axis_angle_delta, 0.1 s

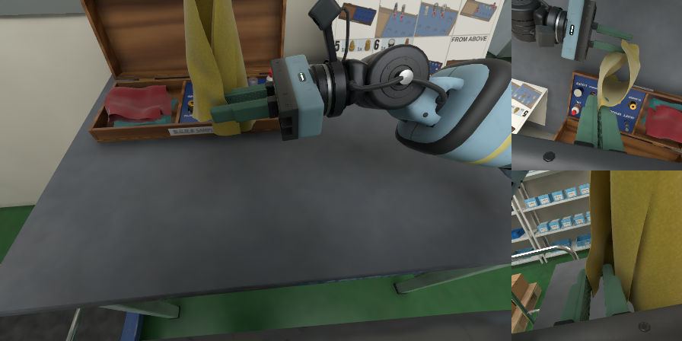R 473 24 174, 1 99 -15, 100 -1 1, 16. L 543 15 344, -1 -20 -98, 1 98 -20, 2. Base. Head -4 53. Camera 231 -5 353, 60 -4 -80, -7 -100 0

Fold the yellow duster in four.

right position: 0.1 0.0 0.0; gripper: 1.3
left rotation: 0.08 -0.16 -0.98 0.1; gripper: 0.0
